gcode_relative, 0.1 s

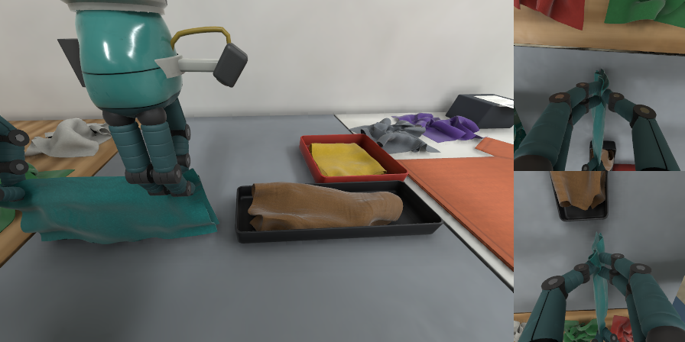R 355 91 110, -1 1 -100, -100 -5 1, 0, tips 0 -11 145, 12 7 147, -12 4 146. L 344 284 109, -1 0 -100, 100 6 -1, 0, tips 0 10 145, 12 -5 147, -12 -4 146. Base. Head 0 38. Camera 194 0 248, 79 0 -62, 0 -100 0

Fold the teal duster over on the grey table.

T1 G91 G1 X4.0 Y0.1 Z-4.5 A-0.1 B0.5 C0.1 S0.0
T2 G91 G1 X4.3 Y0.2 Z-3.9 A-0.1 B0.3 C-0.1 S0.3
